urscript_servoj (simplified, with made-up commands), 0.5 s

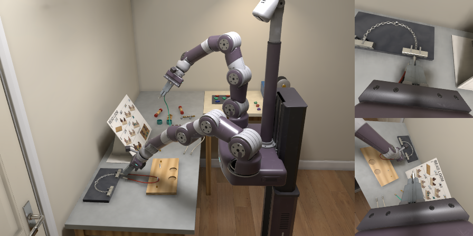R joints 36 -4 13 113 51 49 31, 432 -301 410, 60 29 -74, 80 -26 55, 3. L joints -36 71 42 16 118 -26 85, 634 -116 35, 69 -2 -72, -4 -100 -1, 3. Torso joints 776. Base. Camera 226 1294 1021, 8 -90 -43, -100 -7 -4
right: servoj([0.6360, -0.0745, 0.2256, 1.9701, 0.8961, 0.8547, 0.5446])
right: rq_move(247)
left: servoj([-0.6200, 1.2306, 0.7315, 0.2856, 2.0514, -0.4504, 1.4835])
left: rq_move(247)
set_torso([0.776])
set_base([0.000, 0.000, 0.0000])

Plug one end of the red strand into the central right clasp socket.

right: servoj([0.6315, -0.0639, 0.2266, 1.9622, 0.8962, 0.8504, 0.5465])
right: rq_move(255)
left: servoj([-0.6147, 1.3271, 0.6245, 0.2826, 1.8944, -0.4477, 1.6203])
left: rq_move(255)
set_base([0.000, 0.000, 0.0001])
